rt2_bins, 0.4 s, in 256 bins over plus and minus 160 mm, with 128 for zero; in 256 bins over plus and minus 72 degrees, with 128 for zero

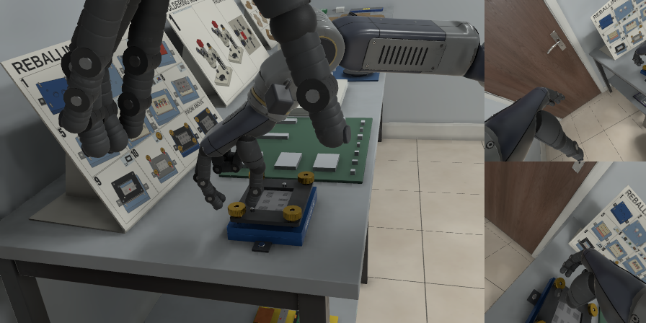R 486 -44 65, 0 -1 -100, 100 9 0, 30, tips 15 24 125, 23 69 125, 7 69 125, -10 40 66, -22 39 60. L 362 290 303, 0 0 -100, -100 0 0, 96, tips 15 12 123, 21 -106 124, 4 -106 125, -13 -107 122, -28 -104 102. Base. Camera 272 521 390, 30 -86 -41, -95 -29 -9

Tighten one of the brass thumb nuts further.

0 128 128 117 128 128 128 175 128 128 128 128 128 128 128 128 128 128 128 128 128 128 128 128 128 128 128 128 128 0 128 128 128 128 128 128 128 128 128 128 128 128 128 128 128 128 128 128
